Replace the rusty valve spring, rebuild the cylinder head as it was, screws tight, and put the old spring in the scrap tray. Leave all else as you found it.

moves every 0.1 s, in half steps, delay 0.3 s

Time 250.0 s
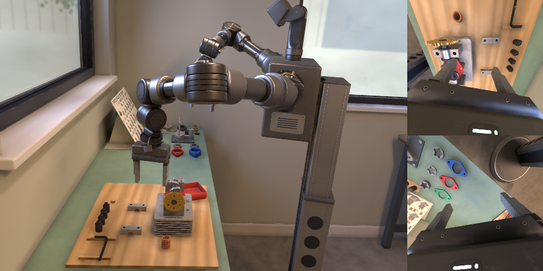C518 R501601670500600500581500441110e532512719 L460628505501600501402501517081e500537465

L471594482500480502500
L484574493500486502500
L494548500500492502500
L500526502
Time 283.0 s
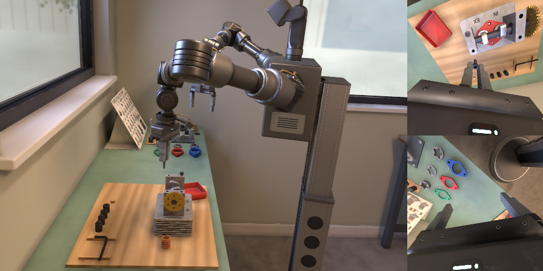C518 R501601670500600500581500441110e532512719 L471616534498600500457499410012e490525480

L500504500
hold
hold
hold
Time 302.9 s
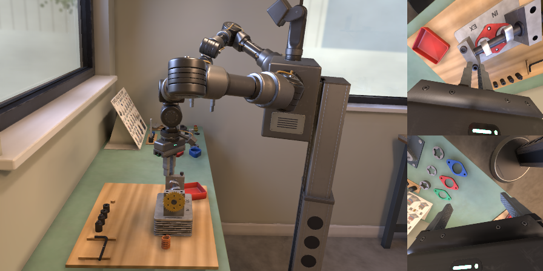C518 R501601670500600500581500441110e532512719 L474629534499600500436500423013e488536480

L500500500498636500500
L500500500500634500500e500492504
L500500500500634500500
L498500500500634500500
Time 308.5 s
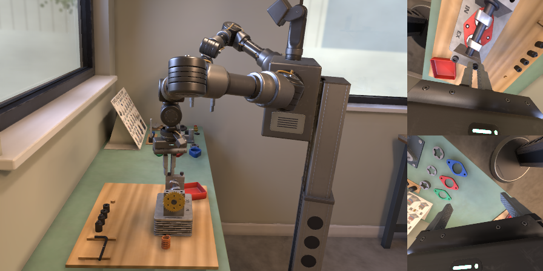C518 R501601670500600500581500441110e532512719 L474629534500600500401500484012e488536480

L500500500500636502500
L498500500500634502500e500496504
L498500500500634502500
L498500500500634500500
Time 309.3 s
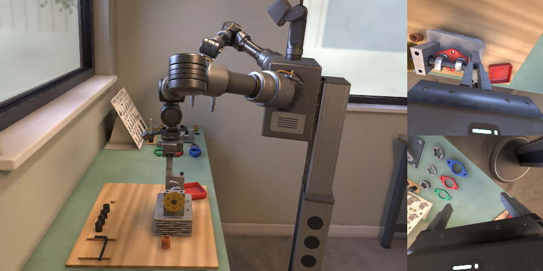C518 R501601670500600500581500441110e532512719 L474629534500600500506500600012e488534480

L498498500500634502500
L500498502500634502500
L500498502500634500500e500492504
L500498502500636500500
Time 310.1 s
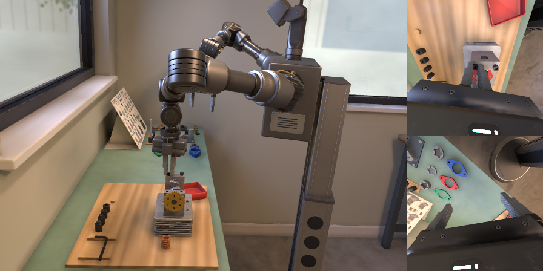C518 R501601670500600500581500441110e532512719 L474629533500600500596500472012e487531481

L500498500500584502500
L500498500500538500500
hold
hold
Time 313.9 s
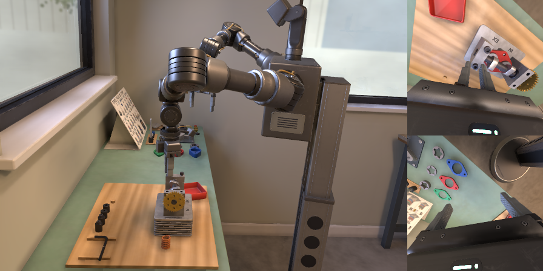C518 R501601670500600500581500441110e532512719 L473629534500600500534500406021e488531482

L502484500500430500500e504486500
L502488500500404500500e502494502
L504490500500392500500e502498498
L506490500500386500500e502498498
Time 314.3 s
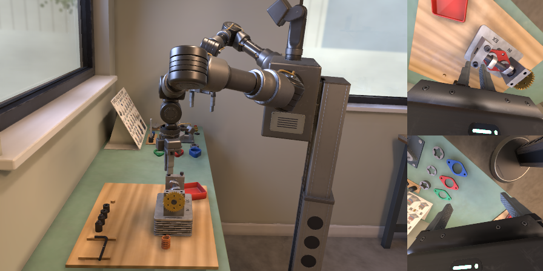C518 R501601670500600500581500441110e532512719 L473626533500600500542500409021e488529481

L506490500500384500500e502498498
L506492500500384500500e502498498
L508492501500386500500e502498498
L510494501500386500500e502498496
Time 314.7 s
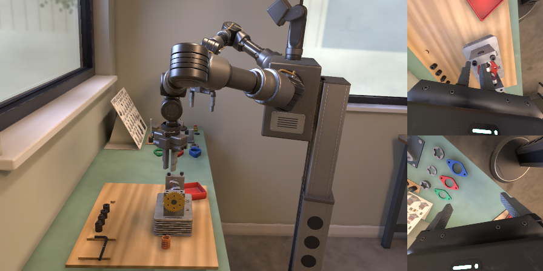C518 R501601670500600500581500441110e532512719 L474624534500600500590500456021e489528481

L510494501500384500500e502500496
L512494501500384500500e502500496
L512496501500384500500e502500496
L512496501500386500500e502498498
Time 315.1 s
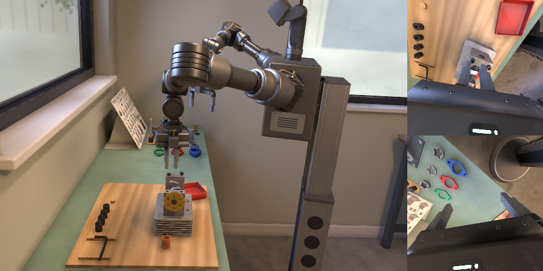C518 R501601670500600500581500441110e532512719 L475623534500600500595500531021e489527481

L512496501500386500500e502498498
L514496501500386500500e502498498
L514496501500384500500e502498498
L514498501500384500500e502496496
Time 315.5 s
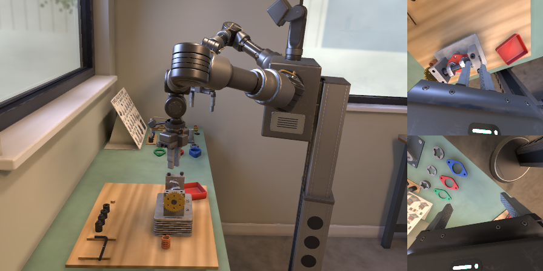C518 R501601670500600500581500441110e532512719 L478622534500600500546500589021e490527480

L512498501500386500500
L512498501500384500500
L512498501500384500500
L512500501500384500500e500498500
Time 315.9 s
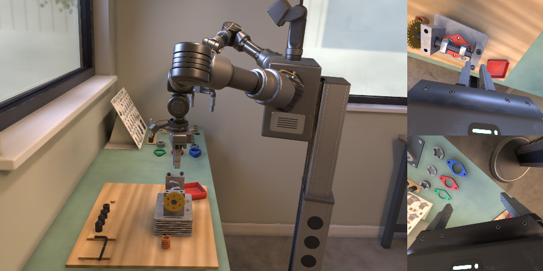C518 R501601670500600500581500441110e532512719 L480621534500600500472500596021e490527480

L512500501500386500500e500496502
L512502501500386500500e500496502
L510502501500384500500e500500502
L508506501500384500500e498502502
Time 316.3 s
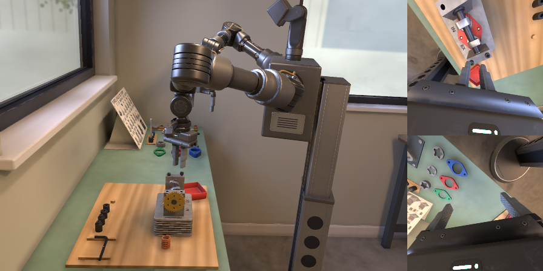C518 R501601670500600500581500441110e532512719 L483621534500600500413500549021e490527479

L504508500500388500500e498502500
L504510500500398500500
L500510500500416500500
L500510500500450500500
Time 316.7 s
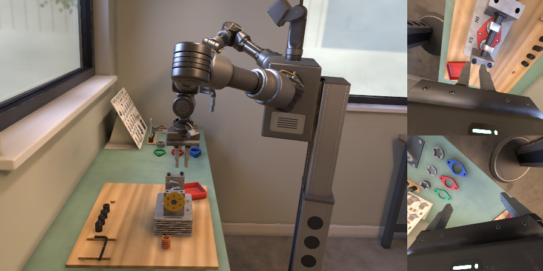C518 R501601670500600500581500441110e532512719 L484621534500600500403500475021e490527479

L500512498500480500500
L500510498500496500500
L500504500
hold
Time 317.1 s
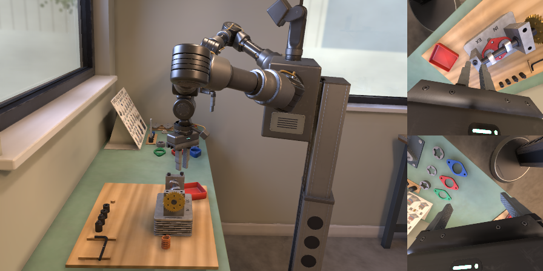C518 R501601670500600500581500441110e532512719 L485623534500600500431500427021e489528480

hold
hold
hold
hold
L502508500500476500500
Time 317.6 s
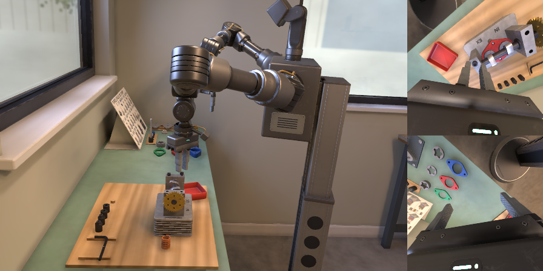C518 R501601670500600500581500441110e532512719 L485625534500600500433500426021e489529480

L502514500500452500500
L502518500500436500500
L500516500500440500500e496506502
L500512500500460500500
L500506500500482500479
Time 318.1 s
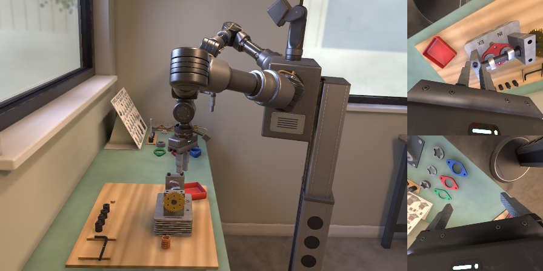C518 R501601670500600500581500441110e532512719 L485626534500600500449500414021e489530480

hold
hold
hold
hold
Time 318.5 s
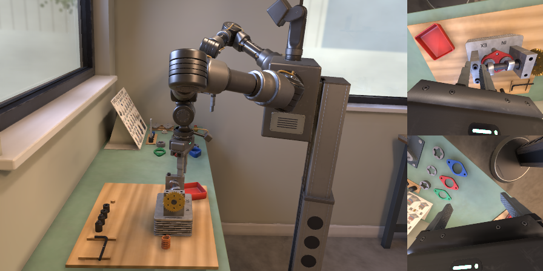C518 R501601670500600500581500441110e532512719 L485628534500600500470500405021e488531481

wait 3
L500500500
L500502500500508500500
L500502500500550500500
L500502500500596500500
L500502500500626500500e500500498
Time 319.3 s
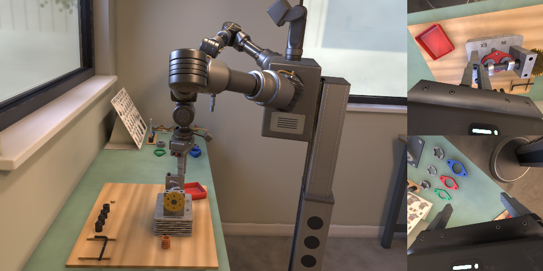C518 R501601670500600500581500441110e532512719 L485628534500600499470500405012e488531481

L500502500500630500500
L500502500500632500500
L500502500500634500500e500500500
L500502500500634500500
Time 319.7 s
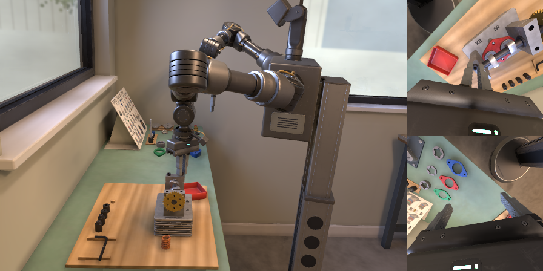C518 R501601670500600500581500441110e532512719 L485628534500600500420500440012e488532480

L500502500500634500500
L500502500500632500500e500502500
L500502500500634500500
L500502500500634500500
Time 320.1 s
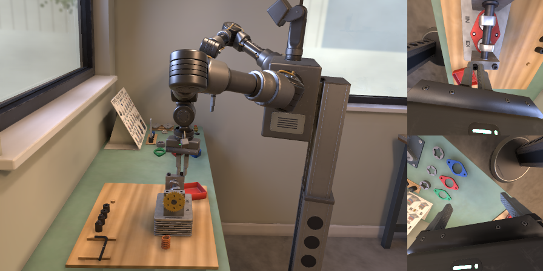C518 R501601670500600500581500441110e532512719 L485629534500600500403500525012e488532480

L500502500500634500500e500502500
L500502500498634500500
L500502500498632500500
L500502500500634500500e500502500
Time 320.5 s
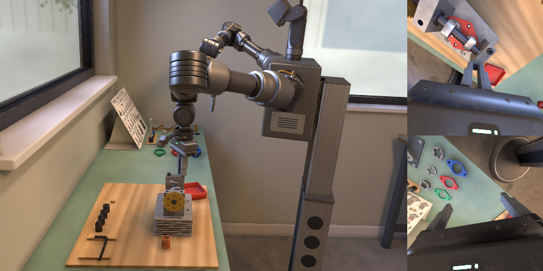C518 R501601670500600500581500441110e532512719 L485629534500600500458500591012e488532480

L500502500500634498500
L500502500500632500500
L500502500500632500500e500502502
L500502500500634500500
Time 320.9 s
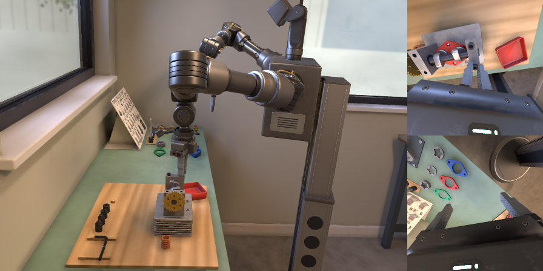C518 R501601670500600500581500441110e532512719 L485629534500600500545500590012e488532480

L500502500500634498500
L500502500500634498500e500502502
L500502500500632500500
L500502500500634500500
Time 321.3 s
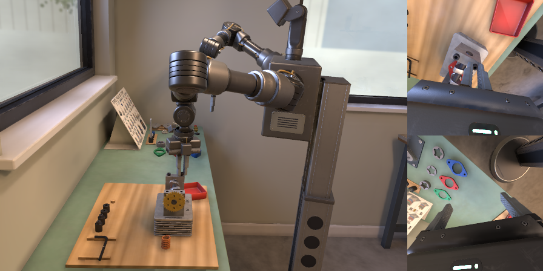C518 R501601670500600500581500441110e532512719 L485629534499600500598501522012e488532480

L500502500500632500500e500502500
L500502500500634500500
L500502500500626500500
L500502500498584500500
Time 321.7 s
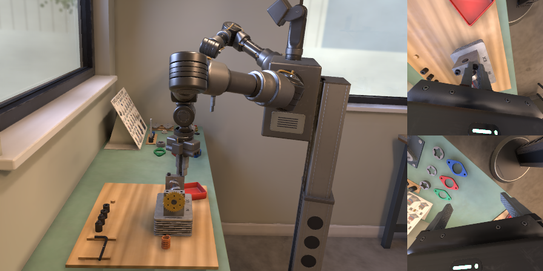C518 R501601670500600500581500441110e532512719 L485629534500600500579500438012e488533480

L500502500498538500500
hold
hold
hold
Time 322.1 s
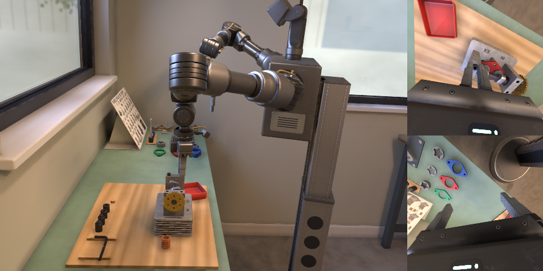C518 R501601670500600500581500441110e532512719 L485629534499600500521500402012e488533480

L500502500500448500510e500496500
L500502500500398500509
L500502500500366500500
L500500500502364500500e502498498
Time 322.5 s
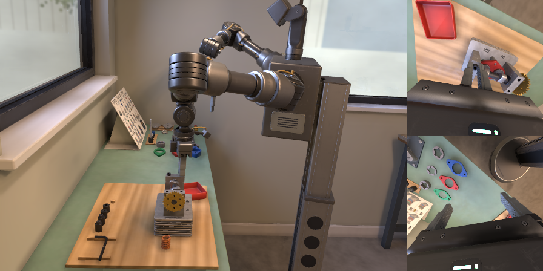C518 R501601670500600500581500441110e532512719 L485629534499600500520500402012e488533480

L500500500502364500500
L502498500500366500500
L502500500500366500500e500498500
L500498500500366502500
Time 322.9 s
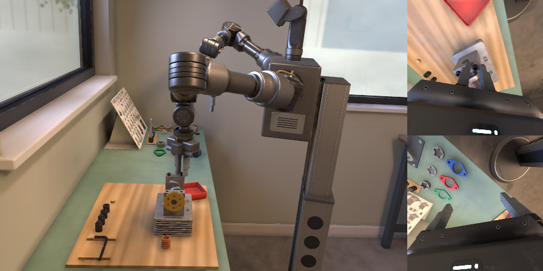C518 R500601670500600500581500441110e532512719 L485629534500600500587500451021e488533480

L500500500500364502500
L500500500500364500500e500498500
L500500500500364500500
L500498500500366500500
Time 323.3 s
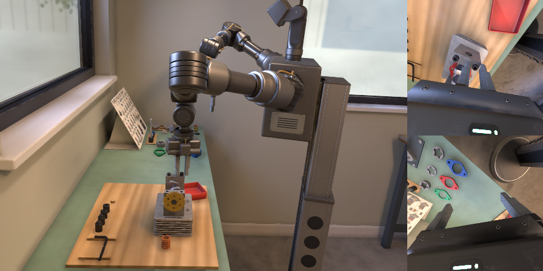C518 R501601670500600500581500441110e532512719 L485629534500600500593501536021e488533480

L502498500500368500500e500498500
L500500500500366500500
L500500500500366502500
L500500500500366502500e500498502
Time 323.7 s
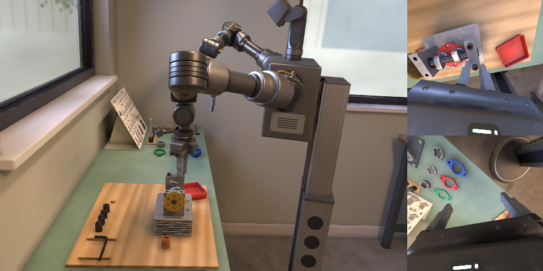C518 R501601670500600500581500441110e532512719 L485629534500600500529500596021e488533480

L500500500500366500500
L500500500500366500500e500494500
L500500500500366500500
L500498500500366500500
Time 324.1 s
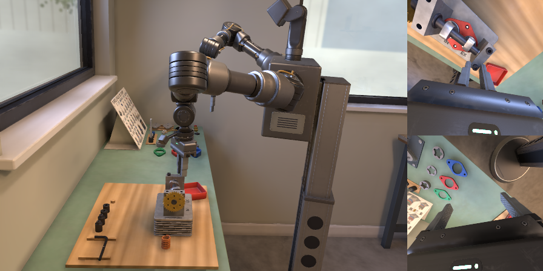C518 R501601670500600500581500441110e532512719 L485629534499600500444500583021e488533480

L500500500500364500500e500498498
L502500500500364500500
L500500500500366502500e498494504
L502500500500382500479
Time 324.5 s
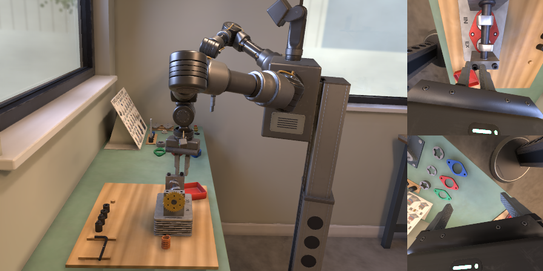C518 R501601670500600500581500441110e532512719 L485629534500600500400500508021e488532480

L500500500500466500500
L502500500500558500500
L500500500500620500500e500498502
L500500500500634500500
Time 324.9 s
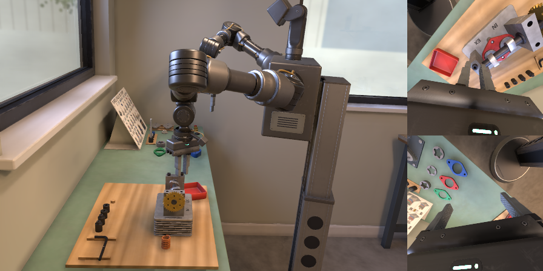C518 R501601670500600500581500441110e532512719 L485629534500600500427500432020e488532481

L500500500500636500500
L500500500500634500500e502500498
L500500500500634500500
L500500500500636500500
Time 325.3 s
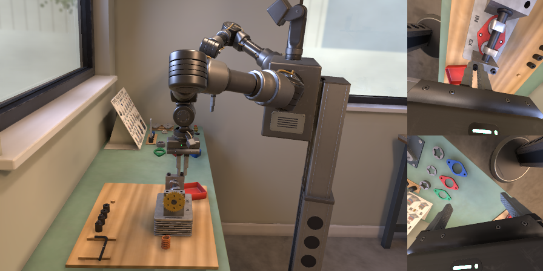C518 R501601670500600500581500441110e532512719 L485629534500600500400500499012e488532480

L500500500500636500500e500500500
L500500500498634500500
L500500500498634500500
L500500500500636500500e500500500
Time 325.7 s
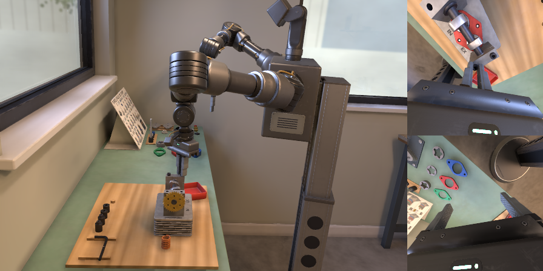C518 R501601670500600500581500441110e532512719 L485629534500600500437500578012e488532480

L500500500500634500500
L500500500500636500500
L500500500500634500500
L500500500500634500500e502498498
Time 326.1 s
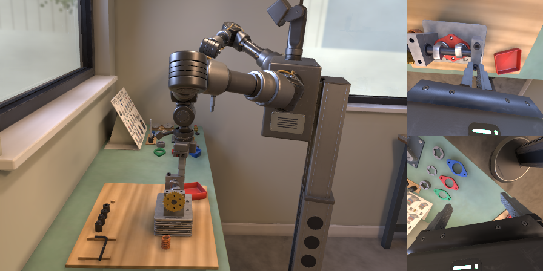C518 R501601670500600500581500441110e532512719 L485629534500600500522500598012e488532480

L500500500500634500500
L500500500498636500500
L500500500498636500500e498500500
L500500500500634500500
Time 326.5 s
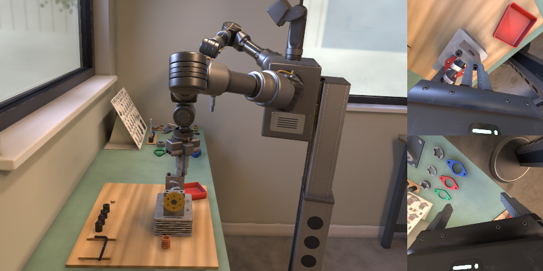C518 R501601670500600500581500441110e532512719 L485629534500600500590500545012e488533480

L500500500500634500500e500498500
L500500500500634500500
L500500500500634500500
L500500500500624500500e500500502
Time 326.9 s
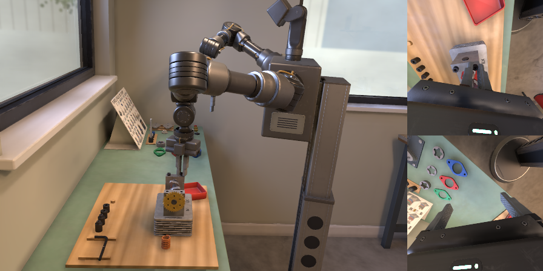C518 R501601670500600500581500441110e532512719 L485629534500600500590500457012e488533480

L500500500498584500500
L500500500498538500500
hold
hold
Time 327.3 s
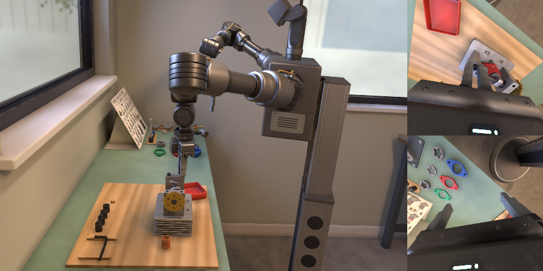C518 R501601670500600500581500441110e532512719 L485629534500600500527500404012e488533480

hold
L500500500500450500510
L500500500500400500500
L500500500500368500500e500498502
L500500500500366500500
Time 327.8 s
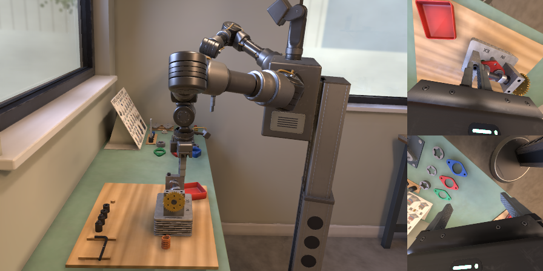C518 R501601670500600500581500441110e532512719 L485629534500600500519500402012e488533480

L500498500500366500500
L500498500502366502500e502498500
L500500498500364502500
L500500500500366500500
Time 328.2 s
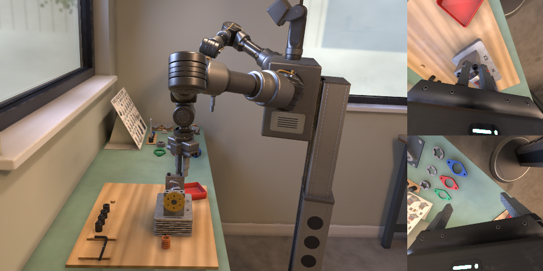C518 R501601670500600500581500441110e532512719 L485629534500600499581500441022e488533480

L500500502502366500500e502500498
L500500500500366500500
L502500498500366500500
L502498500500366500500e500496500
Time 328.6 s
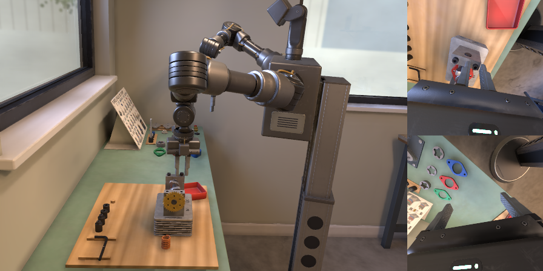C518 R501601670500600500581500441110e532512719 L485629534500600499597500526022e488533480

L500500500500364502500
L500500500500364502500
L500500500500366500500e500498500
L500500500500366500500
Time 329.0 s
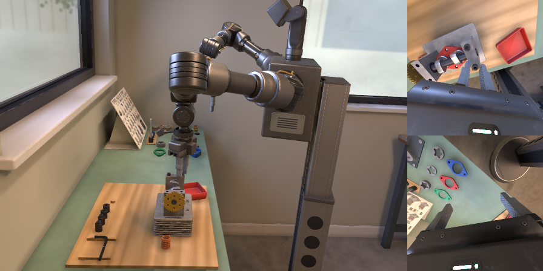C518 R501601670500600500581500441110e532512719 L485629534500600500540500591022e488533480

L500500500500366500500
L502500500500366500500e500498500
L500500500500366500500
L500498502500364500500
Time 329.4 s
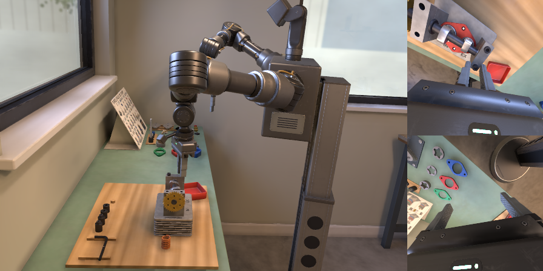C518 R501601670500600500581500441110e532512719 L485629534500600500453500588022e488532480

L500500500500364500500e500498500
L500500500500364500500
L500500500500366502500
L502500500500382500479e500498500
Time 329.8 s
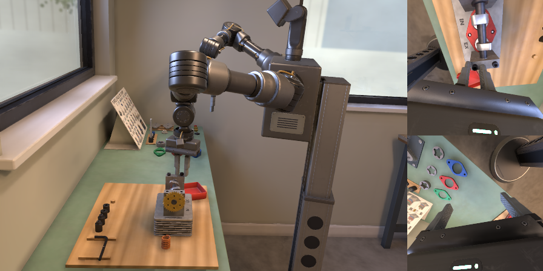C518 R501601670500600500581500441110e532512719 L485629534500600500402500519022e488533480

L502500500500464500500
L500500500500558500500
L500500500500618500500e500500500
L500500500500634500500
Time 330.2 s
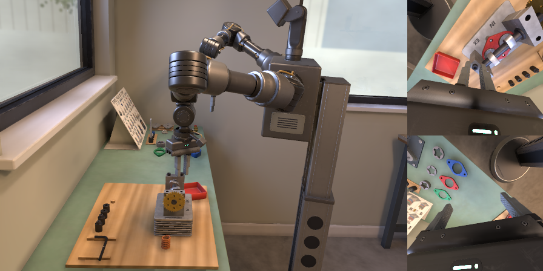C518 R501601670500600500581500441110e532512719 L485629534500600500422499437022e488532480

L500500500500636500500
L500500500500636500500e500500500
L500500500500636500500
L500500500500634500500
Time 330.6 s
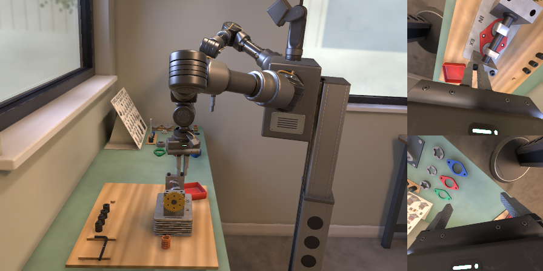C518 R501601670500600500581500441110e532512719 L485629534500600500401500488012e488532480

L500500500500634500500e500500502
L500500500498634500500
L500500500498636500500
L500500500500634500500e502500498
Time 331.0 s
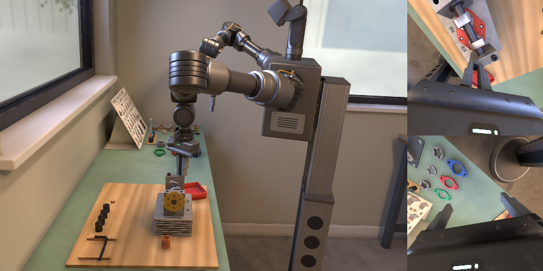C518 R501601670500600500581500441110e532512719 L485629534500600500429500570012e488533480

L500500500500634500500
L500500500500636500500
L500500500500636500500e500500500
L500500500500634500500
